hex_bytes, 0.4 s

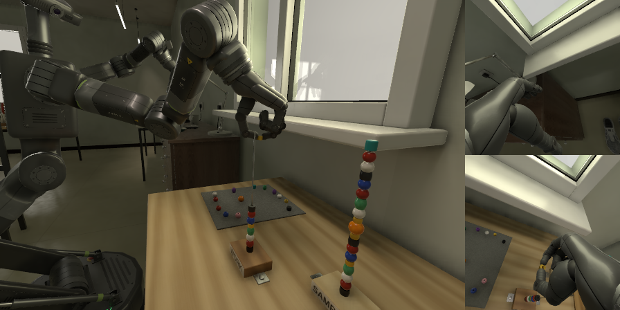R 60 78 423, -2 99 14, 99 1 10, 1, tips 18 34 106, 19 56 108, 6 45 66, -10 41 59, -22 41 54. L -248 -47 1021, 0 100 0, -74 0 -67, 96, tips 15 12 123, 21 -106 124, 4 -106 125, -13 -107 122, -28 -104 102. Camera 315, 0 25 97, 100 -2 0

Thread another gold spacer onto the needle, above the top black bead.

5E56FA624800800800FFF800800800800800800800800800800800800800800800800800800800800800000800800800800800800800800800800800800800800800
